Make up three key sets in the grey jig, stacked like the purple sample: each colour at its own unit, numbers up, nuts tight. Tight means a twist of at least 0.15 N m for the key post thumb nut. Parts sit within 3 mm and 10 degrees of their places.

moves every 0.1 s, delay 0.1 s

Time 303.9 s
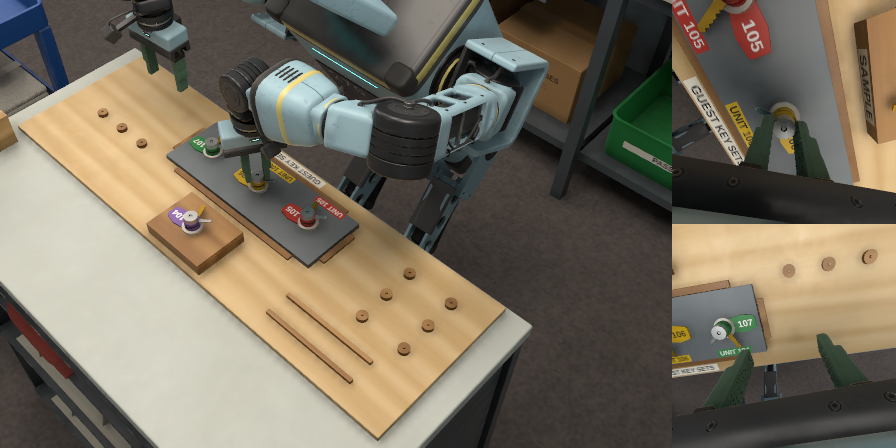C550 R421740543500600500423500564070e396709612 L464763502500600502402500479023e524694454

L500500500500550501500
L500500500499555501500
L500500500499556501500
L500500499500556500500
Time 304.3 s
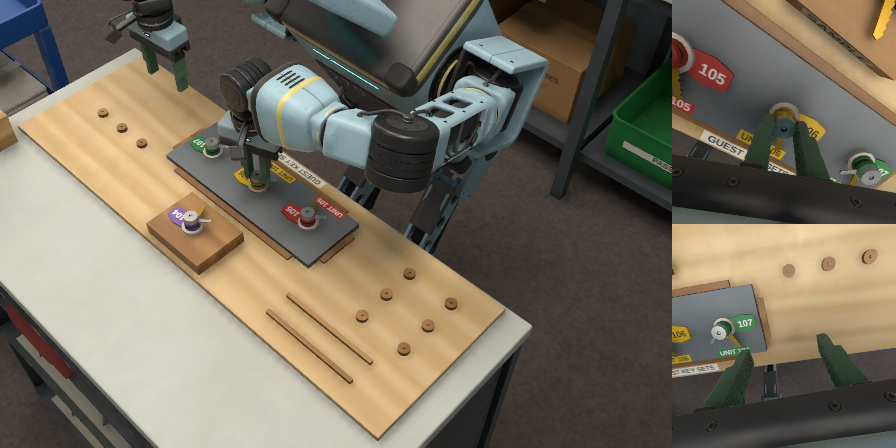C550 R421740543500600500423500564070e396709612 L464763502499600501413499550022e524698452

L499500499500556500500e498510497
L499501499500556501500
L500500499499555501500
L500500499499555501500
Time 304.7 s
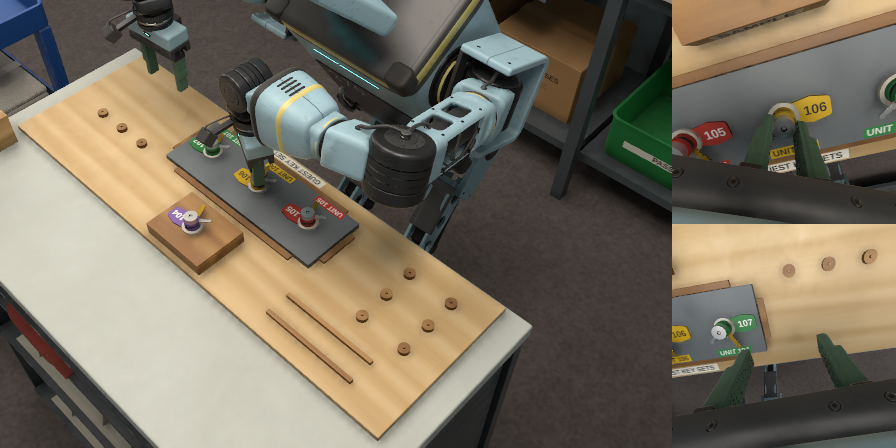C550 R421740543500600500423500564070e396709612 L464763502500600502480498598022e523704450

L500500499499556501500
L499501499500556501500e498508499
L499501499500556500500
L499500499499556501500
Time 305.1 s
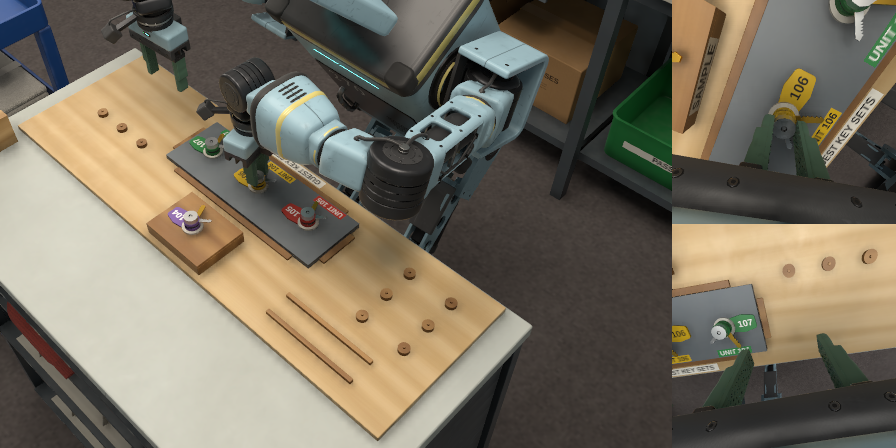C550 R421740543500600500423500564070e396709612 L464763502500600502559499580022e522708449

L499500499499556501500
L499500499500555501500
L499501499500555501500e498507500
L499501499499556501500
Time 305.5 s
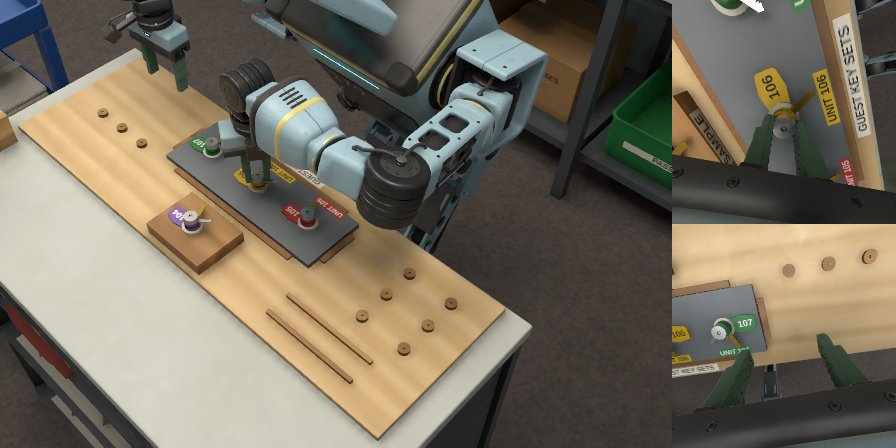C550 R421740543500600500423500564070e396709612 L464763502500600502600500510022e521713449

L499501499499556501500
L499501499499556501500
L500501500500556501500e499504500
L500501500499556501500
